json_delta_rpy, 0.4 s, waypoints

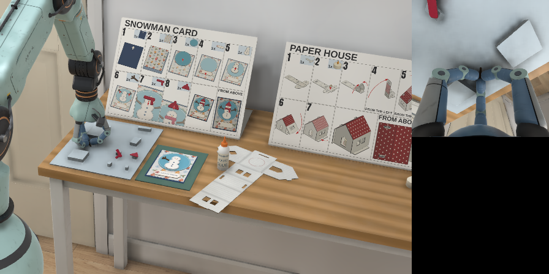R 479 201 3, 0 0 -100, -60 80 0, 7, tips 0 -12 132, 9 5 132, -10 7 132. Base. Camera -719 -980 1014, 72 47 -50, 57 -82 5

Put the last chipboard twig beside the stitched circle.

{"arm": {"position": {"x": -0.8, "y": 0.0, "z": 3.2}, "grip": 0.00, "thumb": {"thumb_x": 0.0, "thumb_y": 2.4, "thumb_z": -1.8}, "index": {"index_x": -2.6, "index_y": -2.1, "index_z": -1.7}, "middle": {"middle_x": 3.0, "middle_y": -4.0, "middle_z": -3.0}}, "base": {"forward": -0.1, "left": 0.0, "turn_left": 0.0}}
